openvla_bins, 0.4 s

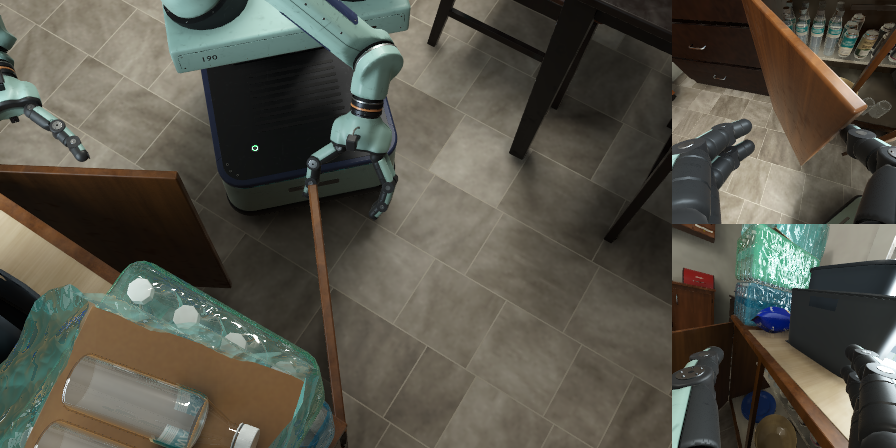R -534 -99 1298, 39 87 -30, -91 32 -26, 152, tips 0 -92 177, 15 90 178, -15 90 178. L 28 -46 1456, -15 89 42, -96 -23 14, 112, tips 0 83 172, 15 -51 178, -15 -51 178. Camera 2012, -2 -38 -92

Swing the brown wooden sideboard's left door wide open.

128 128 128 128 128 128 255 128 128 128 128 128 128 128 128 128 202 139 121 125 132 136 158 128 125 128 128 130 128 128 130 128
